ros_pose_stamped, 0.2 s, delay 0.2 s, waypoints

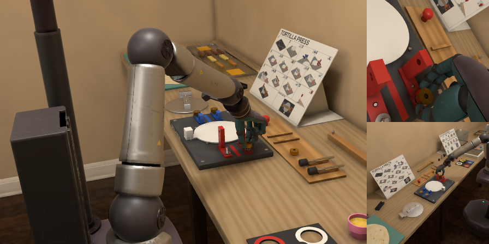R 466 402 52, 0 0 -100, 81 59 0, 24, tips 15 25 124, 24 64 126, 6 65 126, -10 40 66, -21 39 60. Base. Camera -12 -822 682, 20 90 -39, 97 -25 -7
pose: {position: {x: 0.4661, y: 0.4017, z: 0.0519}, orientation: {x: -0.453, y: -0.891, z: 0.000, w: 0.002}}
gripper: {position: 0.0244}
thumb: {thumb_x: 0.0148, thumb_y: 0.0252, thumb_z: 0.1239}
index: {index_x: 0.0235, index_y: 0.0643, index_z: 0.1255}
middle: {middle_x: 0.0060, middle_y: 0.0649, middle_z: 0.1256}
ring: {ring_x: -0.0096, ring_y: 0.0397, ring_z: 0.0656}
little: {little_x: -0.0212, little_y: 0.0388, little_z: 0.0598}
base: {forward: 0.0000, left: 0.0000, turn_left: 0.000}

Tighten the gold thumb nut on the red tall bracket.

pose: {position: {x: 0.4663, y: 0.4018, z: 0.0503}, orientation: {x: -0.714, y: -0.700, z: 0.003, w: 0.002}}
gripper: {position: 0.0037}
thumb: {thumb_x: 0.0181, thumb_y: 0.0542, thumb_z: 0.1144}
index: {index_x: 0.0216, index_y: 0.0530, index_z: 0.1207}
middle: {middle_x: 0.0055, middle_y: 0.0502, middle_z: 0.1191}
ring: {ring_x: -0.0096, ring_y: 0.0397, ring_z: 0.0631}
little: {little_x: -0.0207, little_y: 0.0388, little_z: 0.0568}
base: {forward: 0.0000, left: 0.0002, turn_left: 0.000}
